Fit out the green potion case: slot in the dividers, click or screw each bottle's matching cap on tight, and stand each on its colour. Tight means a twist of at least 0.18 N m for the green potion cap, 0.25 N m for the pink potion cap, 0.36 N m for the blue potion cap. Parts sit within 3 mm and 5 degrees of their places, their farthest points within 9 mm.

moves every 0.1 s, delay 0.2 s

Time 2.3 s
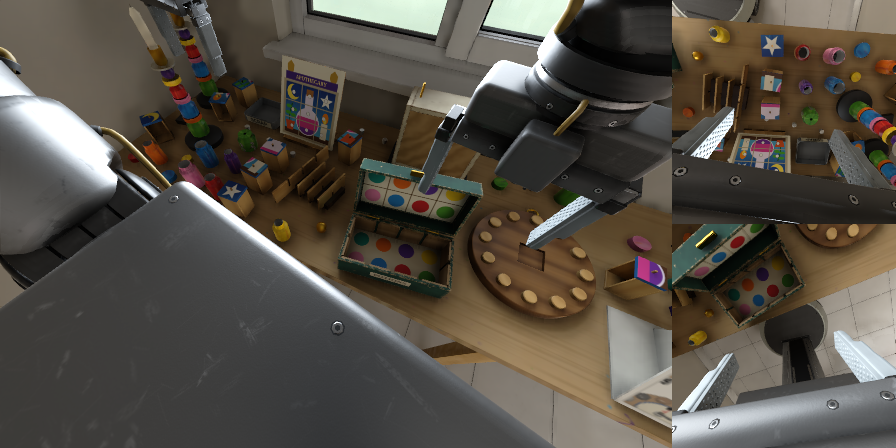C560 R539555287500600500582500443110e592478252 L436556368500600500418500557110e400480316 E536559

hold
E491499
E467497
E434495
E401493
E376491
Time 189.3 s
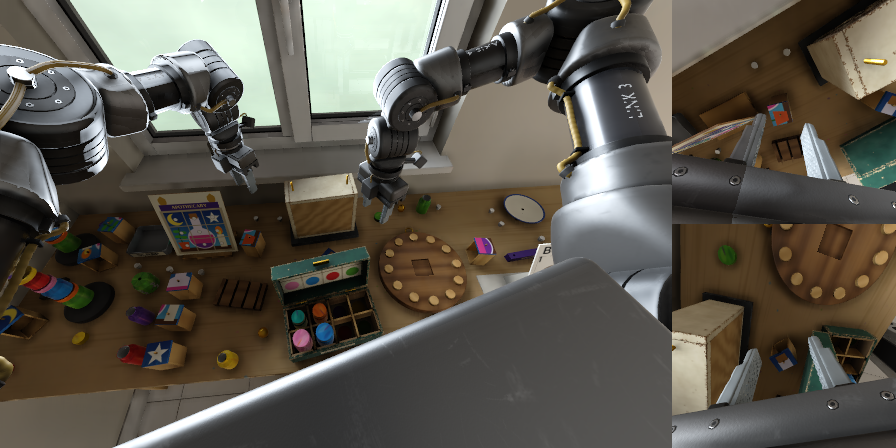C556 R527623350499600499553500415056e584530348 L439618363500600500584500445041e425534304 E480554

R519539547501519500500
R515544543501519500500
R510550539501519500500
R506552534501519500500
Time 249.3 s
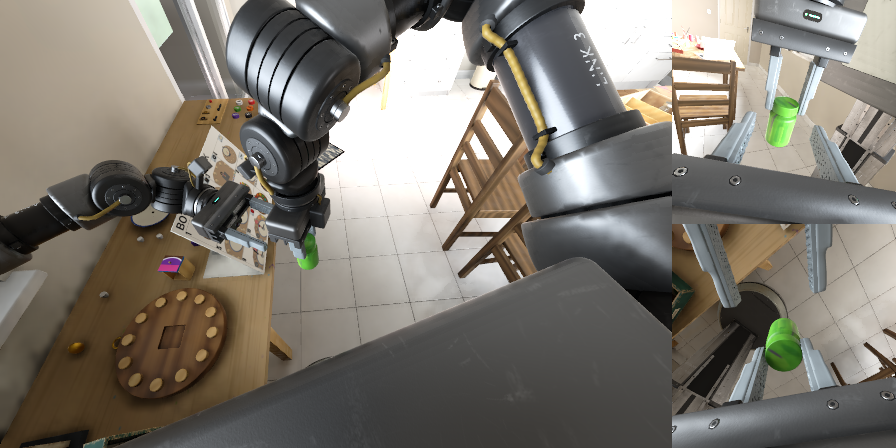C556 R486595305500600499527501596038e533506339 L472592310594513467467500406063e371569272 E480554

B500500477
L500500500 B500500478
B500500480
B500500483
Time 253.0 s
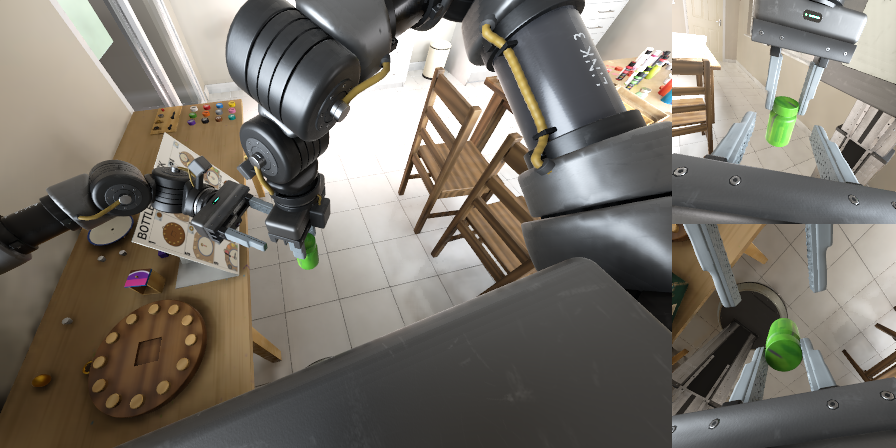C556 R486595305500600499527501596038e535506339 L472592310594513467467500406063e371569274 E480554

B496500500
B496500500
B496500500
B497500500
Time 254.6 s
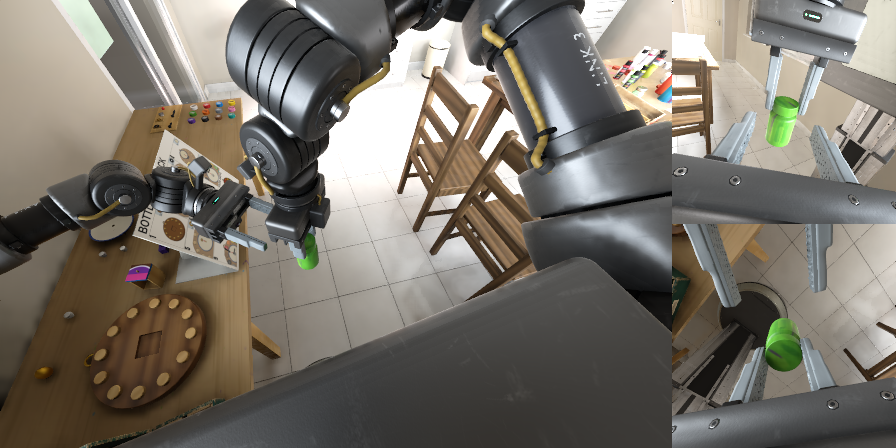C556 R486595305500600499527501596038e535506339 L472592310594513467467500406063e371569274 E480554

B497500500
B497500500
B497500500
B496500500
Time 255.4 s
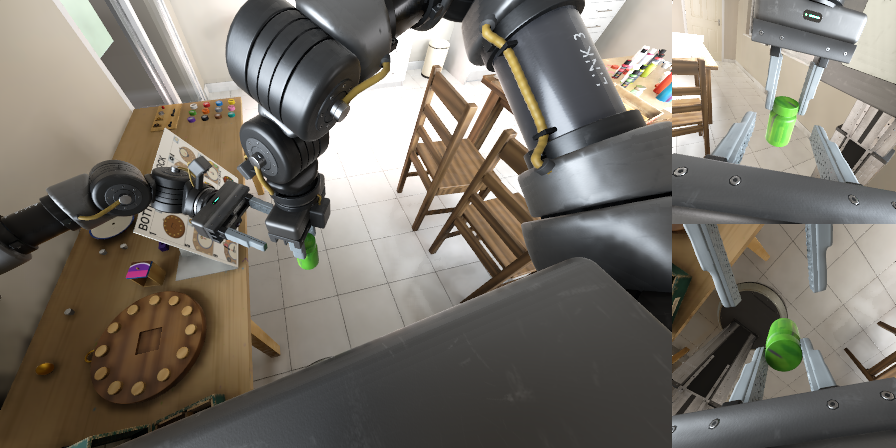C556 R486595305500600499527501596038e535506339 L472592310594513467467500406063e371569274 E480554

B495500500
B495500500
B495500500
B494500500
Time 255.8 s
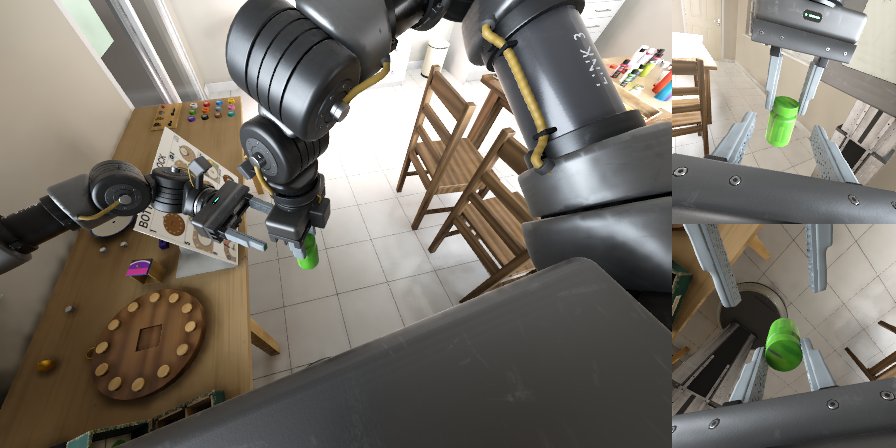C556 R486595305500600499527501596038e535506339 L472592310594513467467500406063e371569274 E480554

B494500500
B495500500
B495500500
B495500500
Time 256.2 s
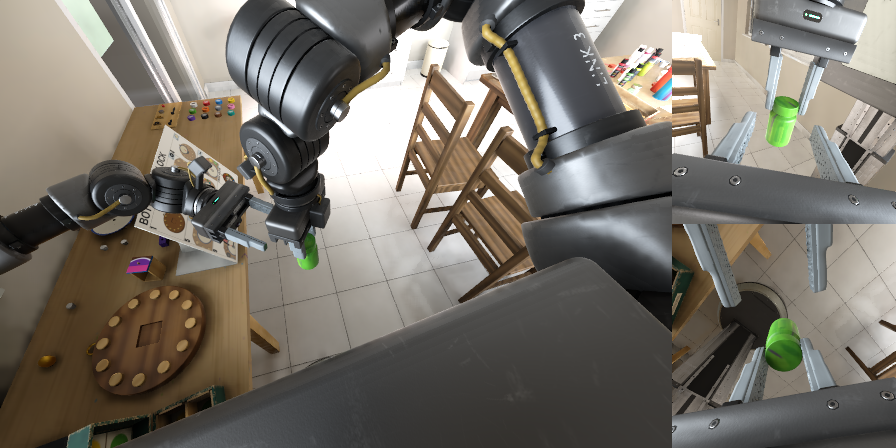C556 R486595305500600499527501596038e535506339 L472592310594513467467500406063e371569274 E480554

B495500500
B495500500
B495500500
B495500500
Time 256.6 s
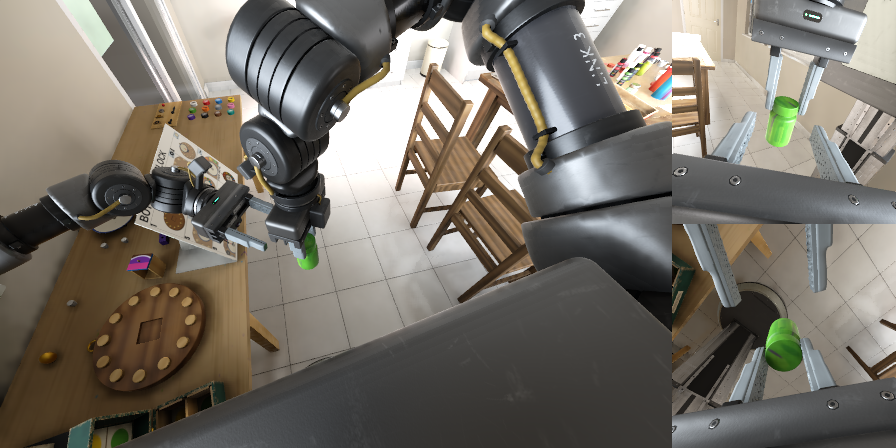C556 R486595305500600499527501596038e535506339 L472592310594513467467500406063e371569274 E480554

B495500500
B496500500
B496500500
B496500500
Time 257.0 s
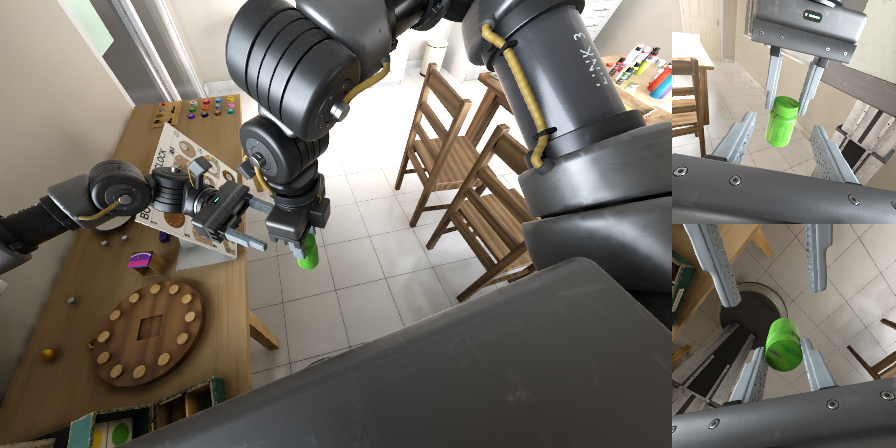C556 R486595305500600499527501596038e535506339 L472592310594513467467500406063e371569274 E480554

B497500500
B498500500
B498500500
B498500500
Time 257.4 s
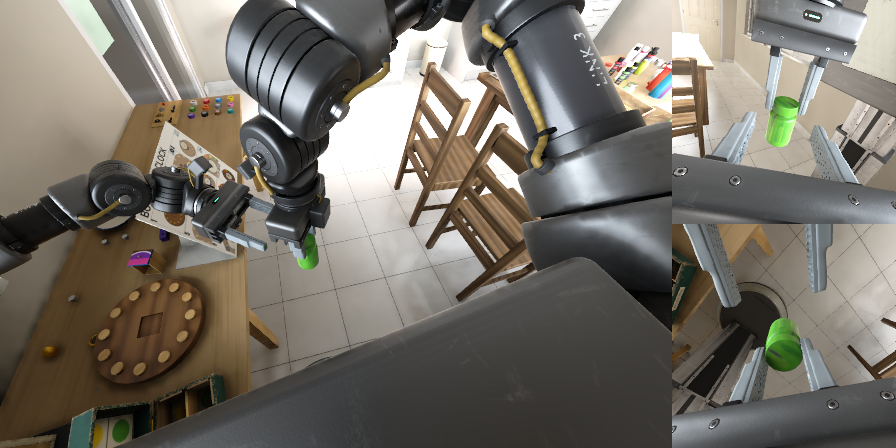C556 R486595305500600499527501596038e535506339 L472592310594513467467500406063e371569274 E480554

B498500500
hold
hold
hold
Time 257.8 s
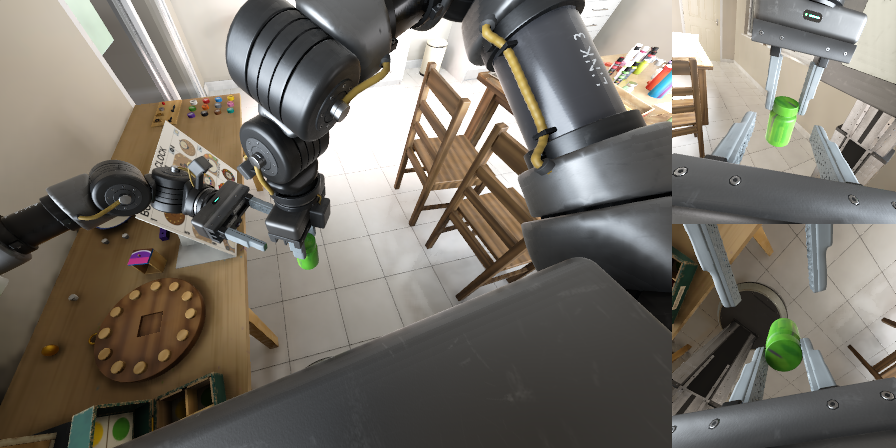C556 R486595305500600499527501596038e535506339 L472592310594513467467500406063e371569274 E480554

hold
B499500500
hold
B498500500
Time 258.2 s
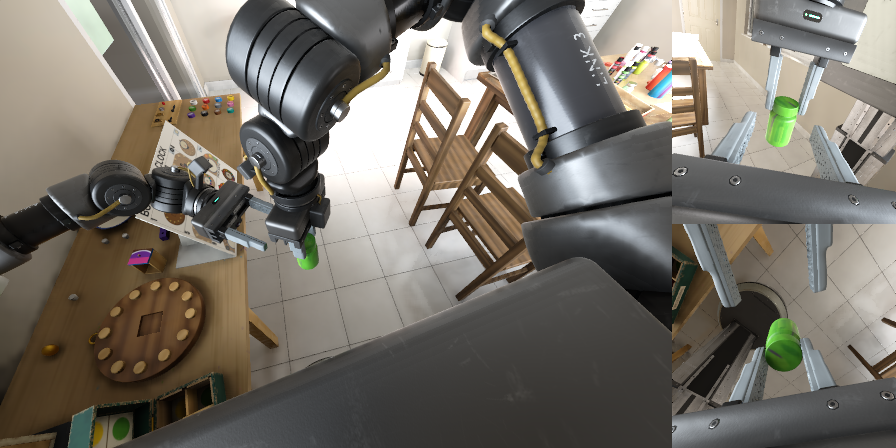C556 R486595305500600499527501596038e535506339 L472592310594513467467499406063e371569274 E480554

B498500500
B497500500
B497500500
B497500500
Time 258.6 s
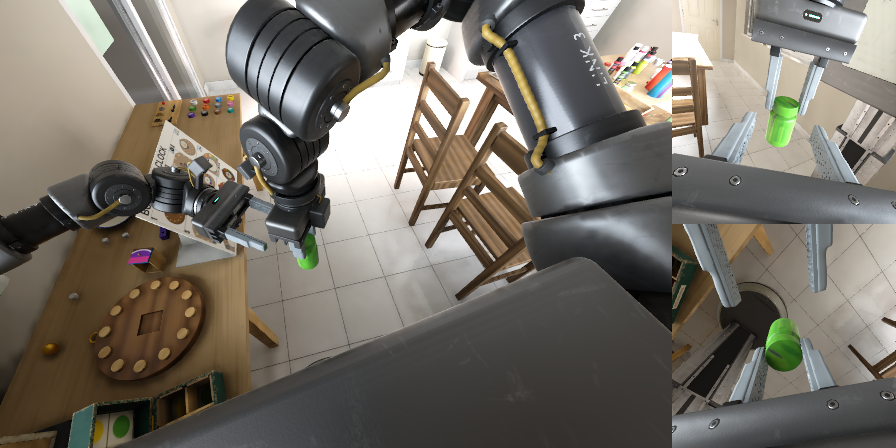C556 R486595305500600499527501596038e535506339 L472592310594513467467500406063e371569274 E480554

B497500500
B496500500
B495500500
B495500500
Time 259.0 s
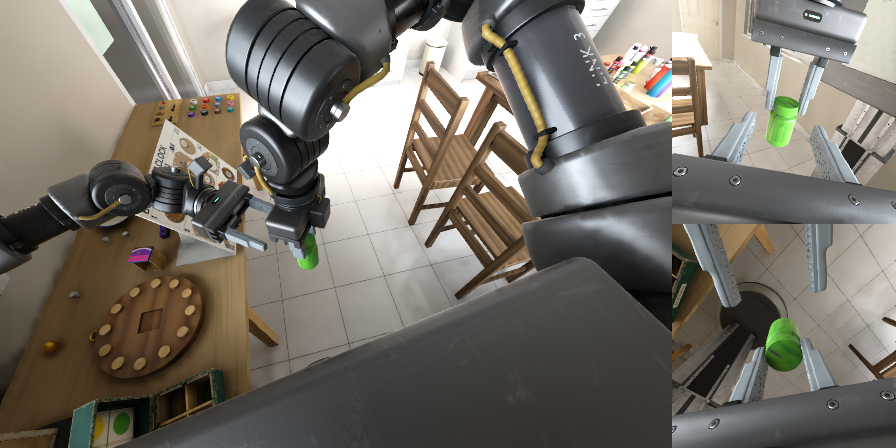C556 R486595305500600499527501596038e535506339 L472592310594513467467499406063e371569274 E480554

B495500500
B495500500
B495500500
B495500500
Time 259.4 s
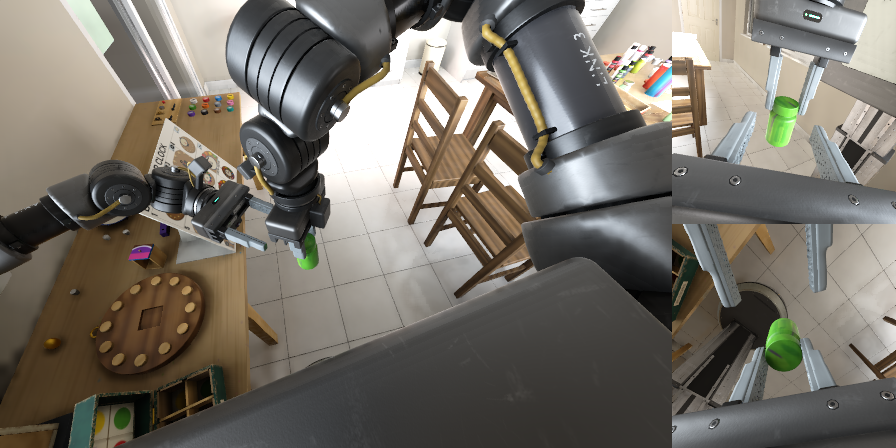C556 R486595305500600499527501596038e535506339 L472592310594513467467500406063e371569274 E480554

B495500500
B495500500
B495500500
B494500500
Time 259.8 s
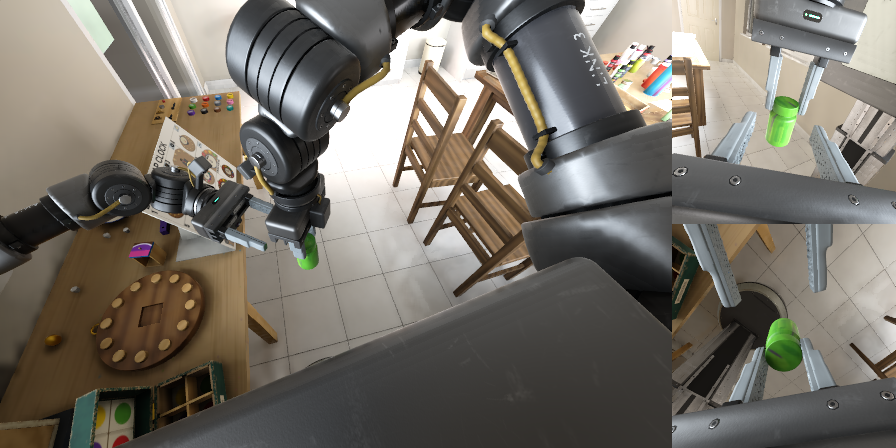C556 R486595305500600499527501596038e535506339 L472592310594513467467500406063e371569274 E480554

B494500500
B495500500
B495500500
B495500500
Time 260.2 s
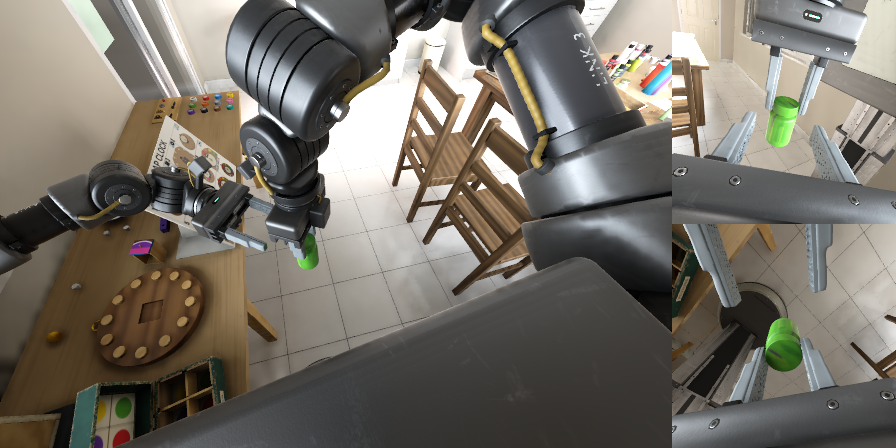C556 R486595305500600499527501596038e535506339 L472592310594513467467500406063e371569274 E480554

B495500500
B496500500
B496500500
B496500500
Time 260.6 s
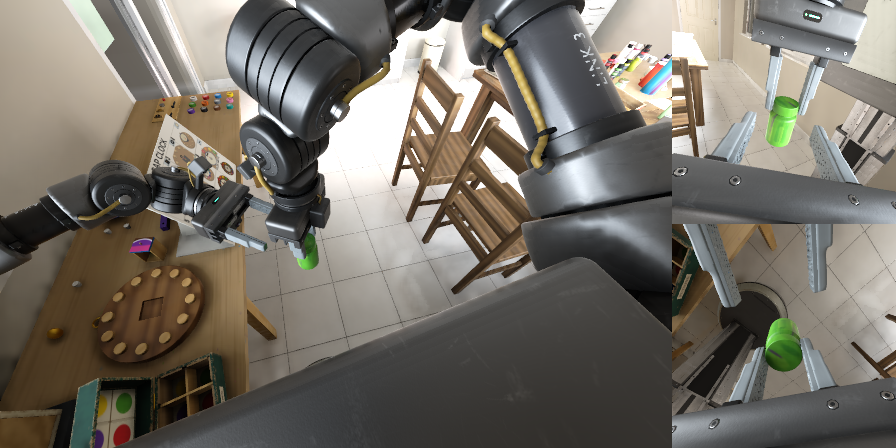C556 R486595305500600499527501596038e535506339 L472592310594513467467500406063e371569274 E480554

B496500500
B497500500
B498500500
B498500500
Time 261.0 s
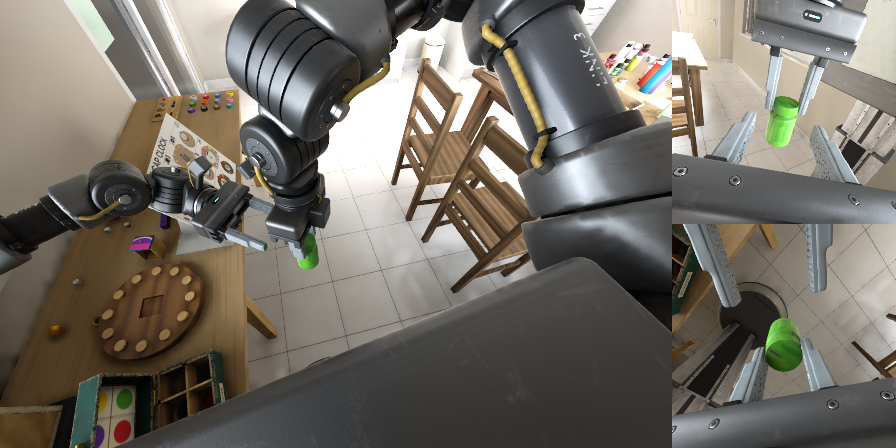C556 R486595305500600499527501596038e535506339 L472592310594513467467500406063e371569274 E480554

B498500500
hold
B499500500
hold
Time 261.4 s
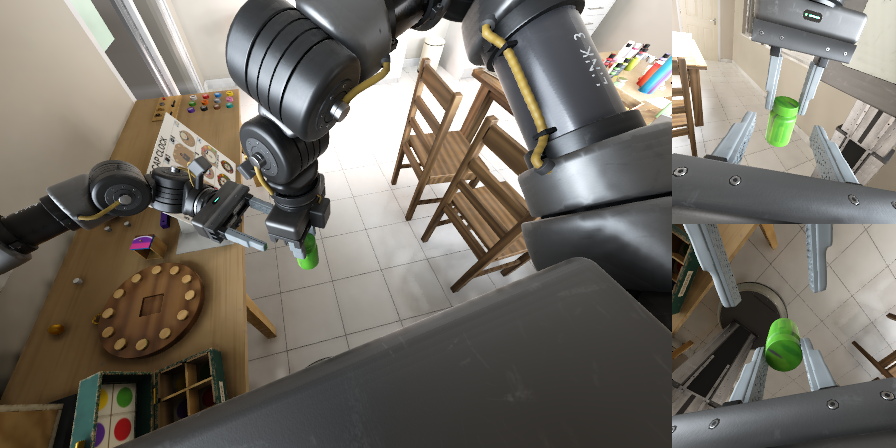C556 R486595305500600499527501596038e535506339 L472592310594513467467500406063e371569274 E480554

hold
hold
B499500500
hold
B498500500
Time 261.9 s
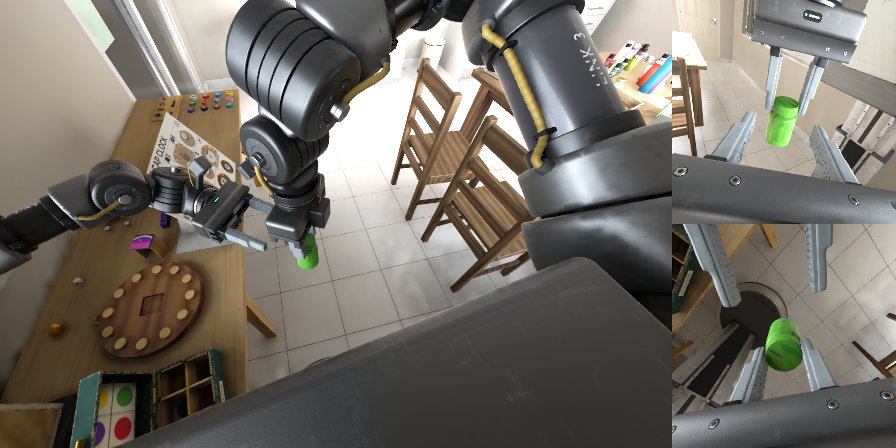C556 R486595305500600499527501596038e535506339 L472592310594513467467500406063e371569274 E480554

B498500500
B497500500
B497500500
B497500500
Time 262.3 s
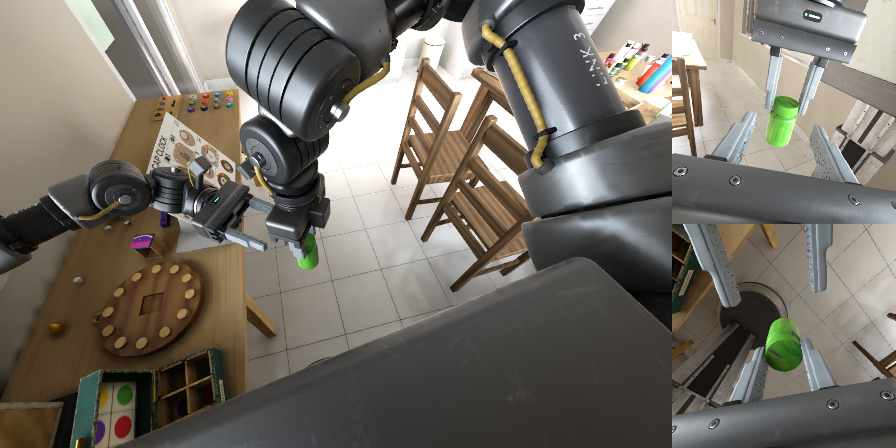C556 R486595305500600499527501596038e535506339 L472592310594513467467500406063e371569274 E480554

B496500500
B496500500
B496500500
B496500500
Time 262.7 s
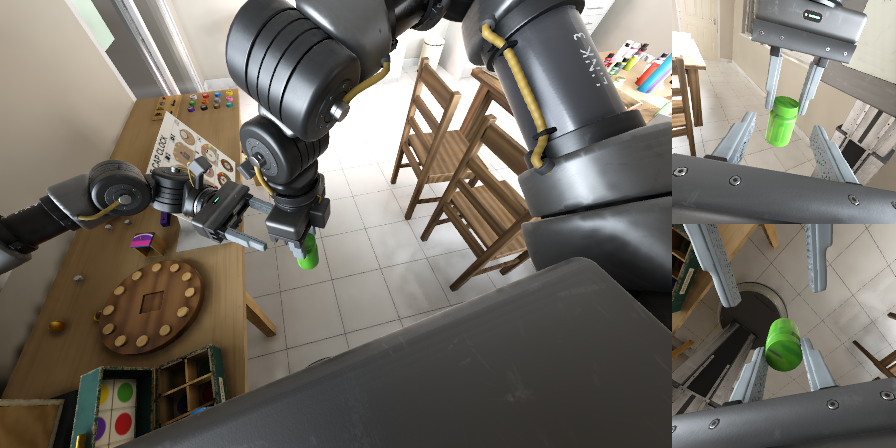C556 R486595305500600499527501596038e535506339 L472592310594513467467499406063e371569274 E480554

B495500500
B495500500
B495500500
B495500500
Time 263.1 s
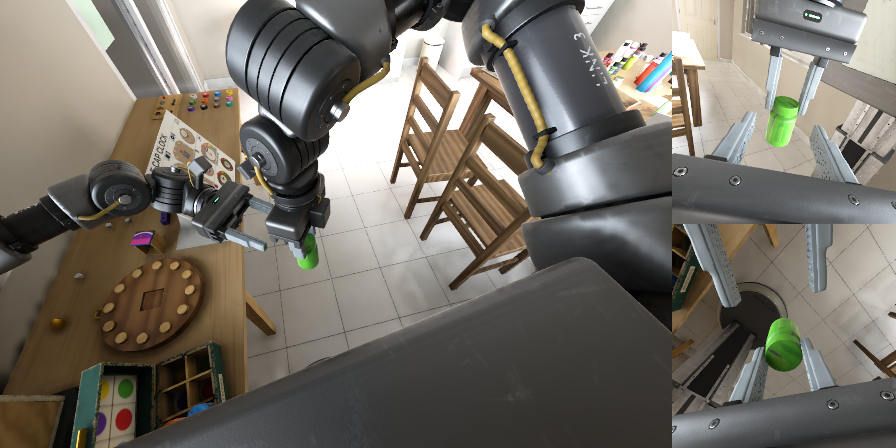C556 R486595305500600499527501596038e535506338 L472592310594513467467499406063e371569274 E480554

B494500500
B494500500
B495500500
B495500500
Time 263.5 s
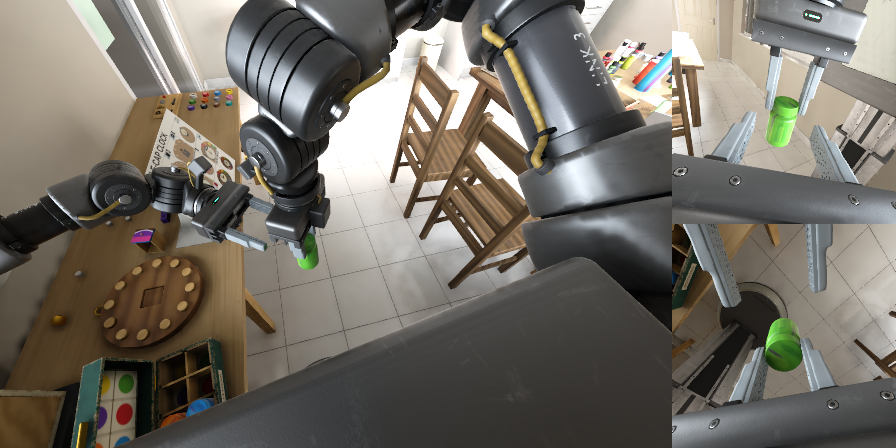C556 R486595305500600499527501596038e535506339 L472592310594513467467500406063e371569274 E480554

B495500500
B495500500
B495500500
B495500500
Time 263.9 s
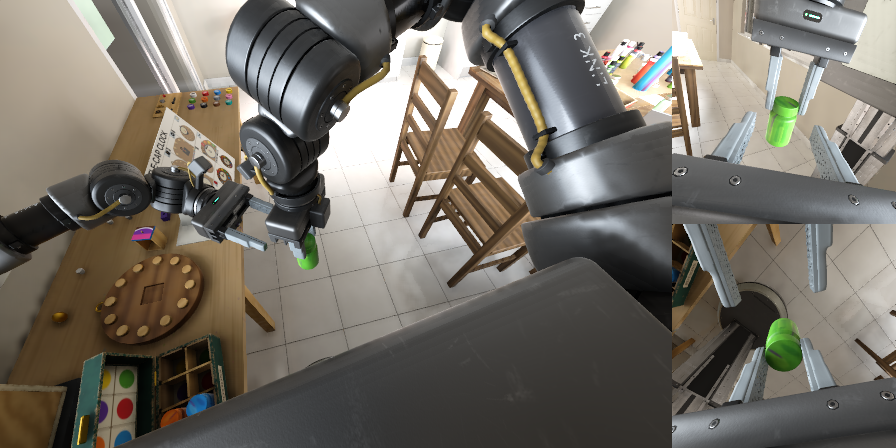C556 R486595305500600499527501596038e535506339 L472592310594513467467500406063e371569274 E480554

B495500500
B495500500
B496500500
B496500500
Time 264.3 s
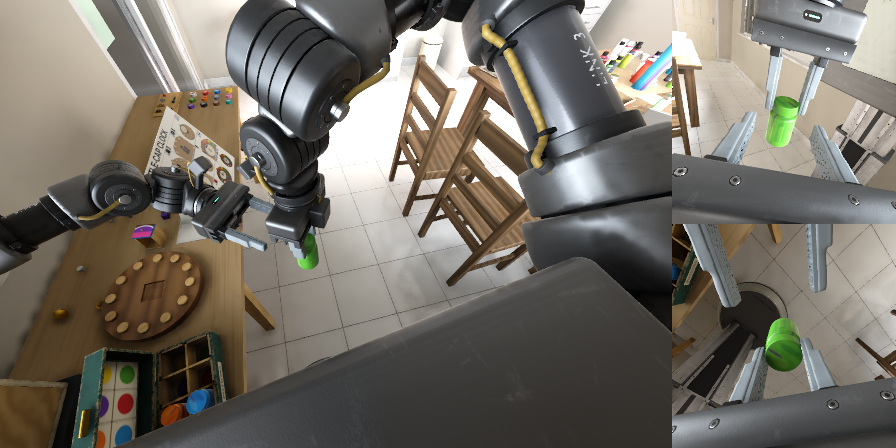C556 R486595305500600499527501596038e535506339 L472592310594513467467500406063e371569274 E480554

B496500500
B497500500
B498500500
B498500500
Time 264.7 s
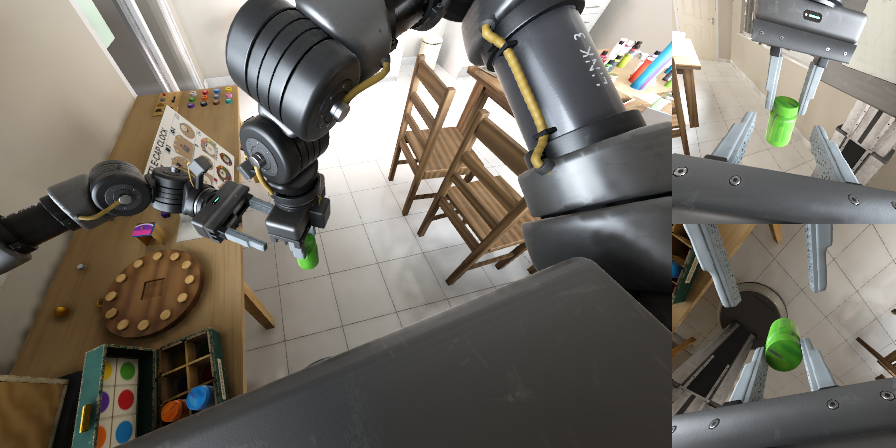C556 R486595305500600499527501596038e535506339 L472592310594513467467500406063e371569274 E480554

B498500500
hold
B499500500
hold
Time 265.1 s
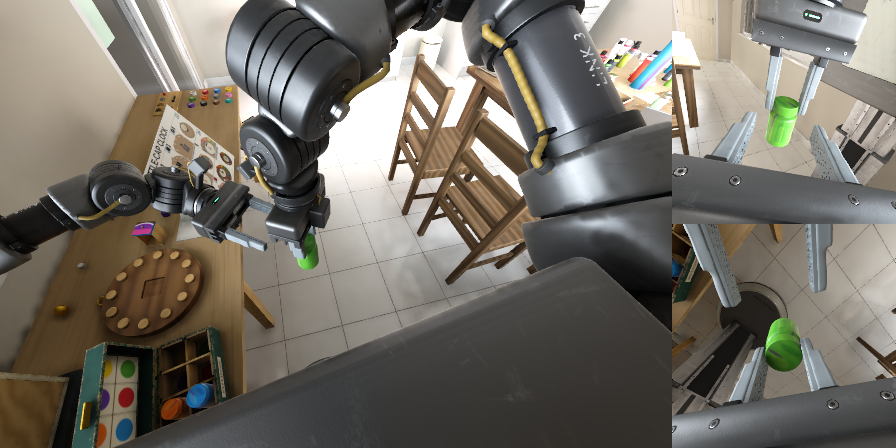C556 R486595305500600499527501596038e535506339 L472592310594513467467500406063e371569274 E480554

hold
hold
B499500500
B498500500
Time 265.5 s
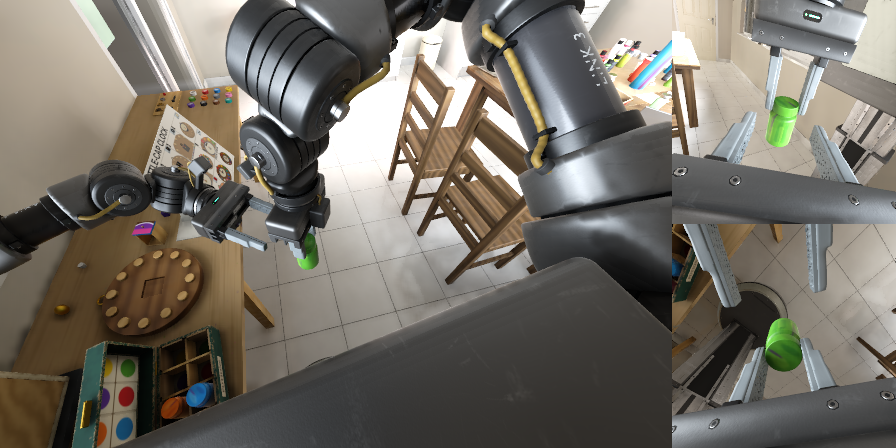C556 R486595305500600499527501596038e535506339 L472592310594513467467500406063e371569274 E480554

hold
B498500500
B497500500
B497500500
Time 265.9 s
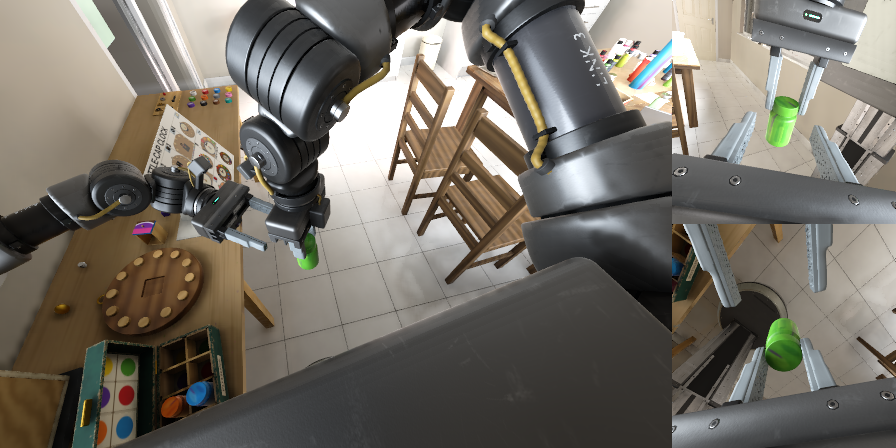C556 R486595305500600499527501596038e535506339 L472592310594513467467500406063e371569274 E480554

B497500500
B496500500
B496500500
B496500500
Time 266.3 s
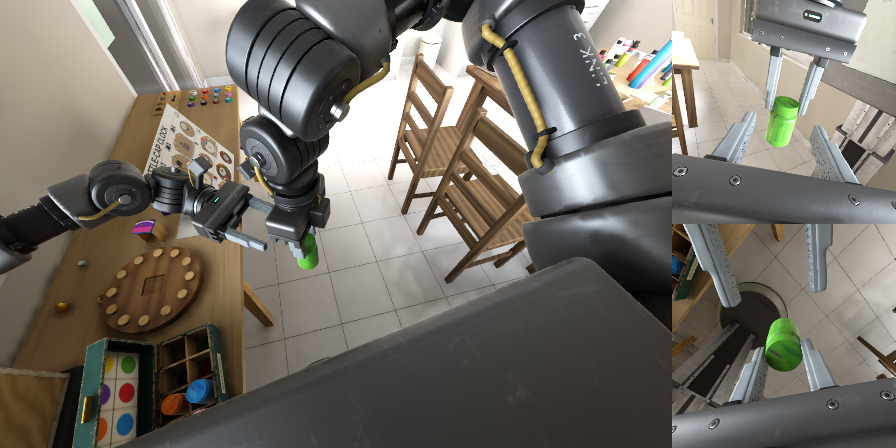C556 R486595305500600499527501596038e535506339 L472592310594513467467500406063e371569274 E480554

B495500500
B495500500
B495500500
B495500500
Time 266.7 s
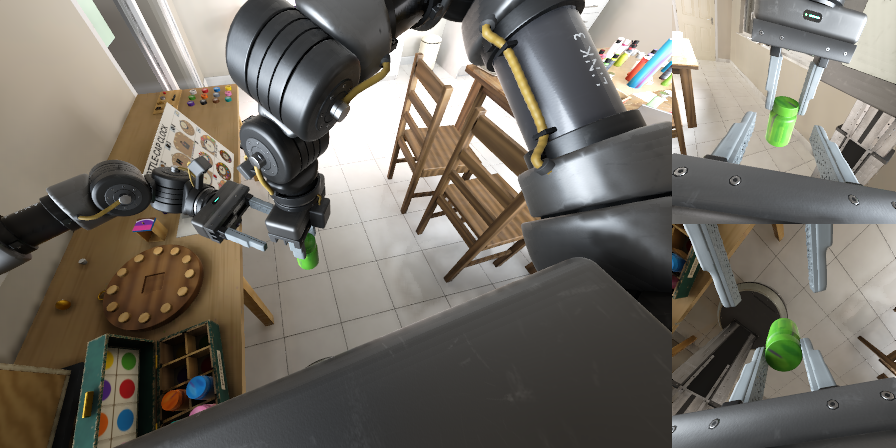C556 R486595305500600499527501596038e535506339 L472592310594513467467500406063e371569274 E480554

B494500500
B494500500
B495500500
B495500500
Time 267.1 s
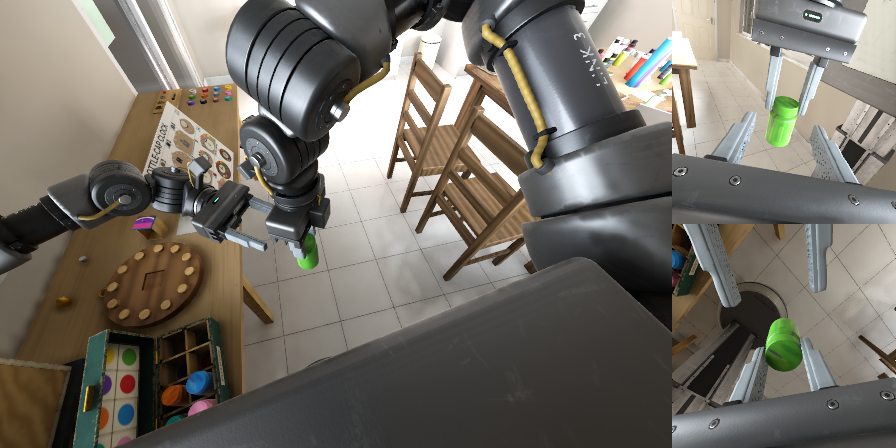C556 R486595305500600499527501596038e535506339 L472592310594513467467499406063e371569274 E480554

B495500500
B495500500
B495500500
B495500500
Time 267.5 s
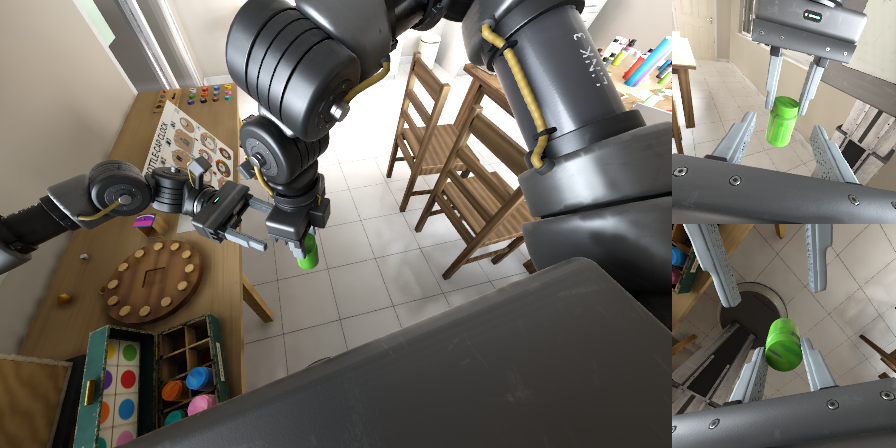C556 R486595305500600499527501596038e535506339 L472592310594513467467500406063e371569274 E480554

B495500500
B495500500
B495500500
B496500500
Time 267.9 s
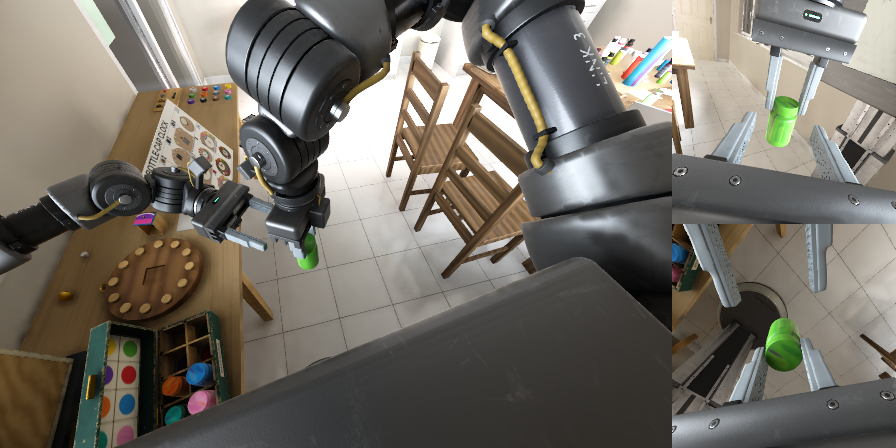C556 R486595305500600499527501596038e535506339 L472592310594513467467500406063e371569274 E480554

B497500500
B497500500
B497500500
B497500500
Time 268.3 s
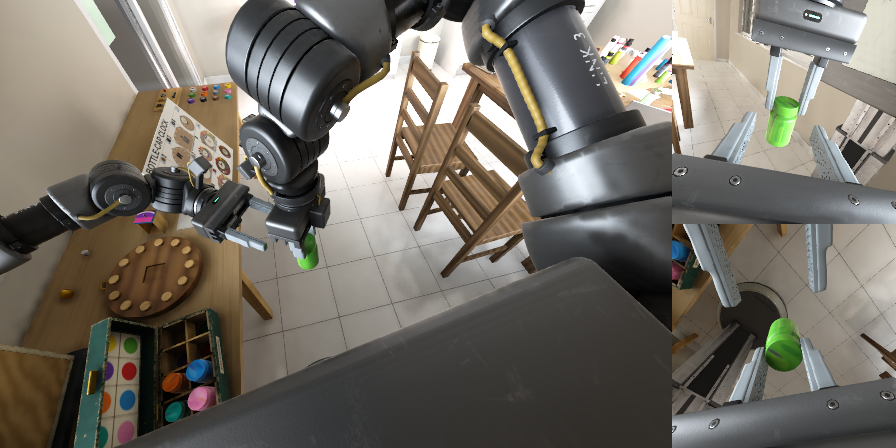C556 R486595305500600499527501596038e535506339 L472592310594513467467500406063e371569274 E480554

B498500500
B498500500
hold
hold
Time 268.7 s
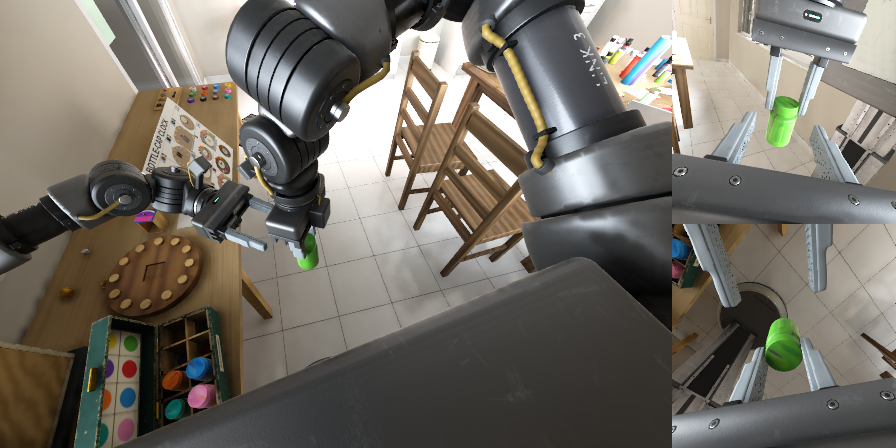C556 R486595305500600499527501596038e535506339 L472592310594513467467500406063e371569274 E480554

hold
B499500500
hold
hold
B499500500
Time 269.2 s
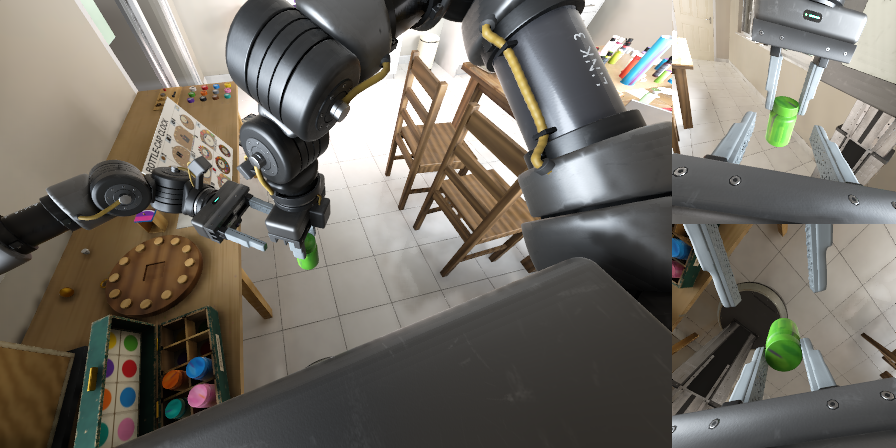C556 R486595305500600499527501596038e535506339 L472592310594513467467499406063e371569274 E480554

B498500500
B497500500
B497500500
B497500500
